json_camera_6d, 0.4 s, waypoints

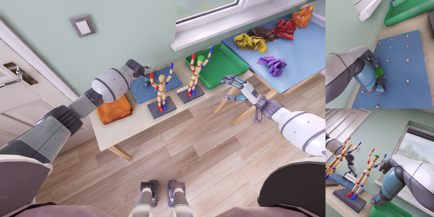R 364 -115 773, -65 -25 72, -38 -71 -59, 100, tips 22 -2 153, 34 118 154, 9 118 154. L -92 -205 1003, 0 48 88, -45 79 -43, 19, tips 24 -30 133, 25 -86 135, 8 -54 93. Base. Camera 1517, 0 -47 -88
{"right": {"position": [0.364, -0.115, 0.773], "rotation": [-0.657, 0.661, -0.362, -0.384, -0.706, -0.595], "gripper": 0.100, "thumb": [0.022, -0.002, 0.153], "index": [0.034, 0.118, 0.154], "middle": [0.009, 0.118, 0.154]}, "left": {"position": [-0.092, -0.205, 1.003], "rotation": [0.895, 0.392, -0.213, -0.446, 0.788, -0.425], "gripper": 0.019, "thumb": [0.024, -0.030, 0.133], "index": [0.025, -0.086, 0.135], "middle": [0.008, -0.054, 0.093]}, "base": [0.000, 0.000, 0.000]}

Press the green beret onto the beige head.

{"right": {"position": [0.364, -0.115, 0.773], "rotation": [-0.657, 0.662, -0.362, -0.384, -0.706, -0.595], "gripper": 0.099, "thumb": [0.022, -0.001, 0.153], "index": [0.034, 0.118, 0.154], "middle": [0.009, 0.117, 0.154]}, "left": {"position": [-0.092, -0.204, 1.004], "rotation": [0.895, 0.392, -0.212, -0.446, 0.787, -0.426], "gripper": 0.015, "thumb": [0.024, -0.033, 0.133], "index": [0.025, -0.081, 0.135], "middle": [0.008, -0.054, 0.090]}, "base": [0.000, 0.000, 0.000]}
